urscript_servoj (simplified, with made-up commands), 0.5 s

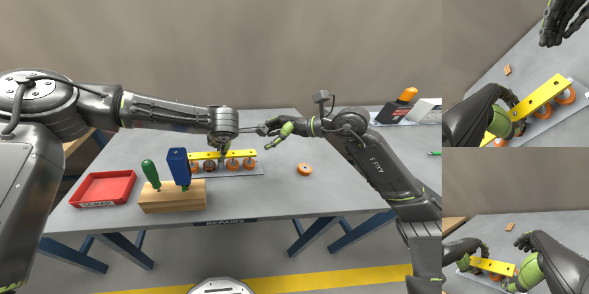R joints 43 53 -19 113 -101 68 -124, 497 -183 157, 1 75 -67, 100 -1 0, 73, tips 15 3 125, 21 91 126, 4 91 125, -12 92 122, -28 93 108. L joints 113 8 -108 97 72 -75 92, 500 -37 88, 1 6 -100, -100 0 -1, 26, tips 15 -26 124, 24 -67 125, 6 -67 125, -10 -43 56, -22 -42 51. Torso joints 304. Base. Head -4 41. Camera 107 -8 461, 76 -5 -65, -7 -100 0
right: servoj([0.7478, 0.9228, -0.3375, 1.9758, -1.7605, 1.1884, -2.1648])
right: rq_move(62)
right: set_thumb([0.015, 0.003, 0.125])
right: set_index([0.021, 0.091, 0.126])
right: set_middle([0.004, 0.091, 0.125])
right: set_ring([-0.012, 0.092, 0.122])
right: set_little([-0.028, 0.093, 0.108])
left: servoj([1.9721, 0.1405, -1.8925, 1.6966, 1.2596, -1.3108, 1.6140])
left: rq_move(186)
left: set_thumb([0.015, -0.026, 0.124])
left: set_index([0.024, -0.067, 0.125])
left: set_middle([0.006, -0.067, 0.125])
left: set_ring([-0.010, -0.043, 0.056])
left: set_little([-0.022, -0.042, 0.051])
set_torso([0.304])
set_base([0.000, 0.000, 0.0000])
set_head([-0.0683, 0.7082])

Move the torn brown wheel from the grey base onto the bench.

right: servoj([0.9612, 0.8394, -0.4362, 1.9532, -1.7849, 1.3303, -2.1422])
right: rq_move(71)
right: set_thumb([0.015, 0.005, 0.125])
right: set_index([0.021, 0.090, 0.126])
right: set_middle([0.004, 0.089, 0.125])
right: set_ring([-0.012, 0.090, 0.122])
right: set_little([-0.028, 0.092, 0.108])
left: servoj([2.0376, 0.2199, -1.8599, 1.7187, 1.3242, -1.2968, 1.4870])
left: rq_move(225)
left: set_thumb([0.019, -0.059, 0.111])
left: set_index([0.021, -0.049, 0.119])
left: set_middle([0.005, -0.050, 0.118])
left: set_ring([-0.010, -0.043, 0.055])
left: set_little([-0.021, -0.041, 0.051])
set_torso([0.305])
